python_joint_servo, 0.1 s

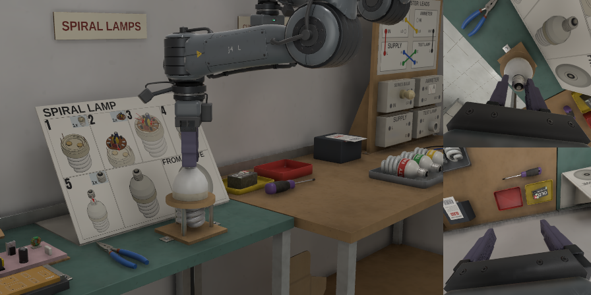R joints 33 -4 5 72 -22 -106 19, 603 -218 339, 0 0 -100, 0 100 0, 94. L joints -1 2 9 89 -56 -88 -90, 399 249 160, 0 0 -100, 69 -73 0, 36. Torso joints 786. Base. Camera -459 988 415, 70 -68 -20, -70 -72 0
right.servo_j([0.579, -0.066, 0.090, 1.260, -0.383, -1.854, 0.329])
right.gripper.move(0.094)
left.servo_j([-0.011, 0.028, 0.157, 1.555, -0.971, -1.536, -1.568])
left.gripper.move(0.036)
torso.move(0.786)
base.move(0.000, 0.000, 0.000)

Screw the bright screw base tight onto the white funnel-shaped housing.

left.servo_j([-0.048, 0.016, 0.131, 1.595, -0.746, -1.542, -1.295])
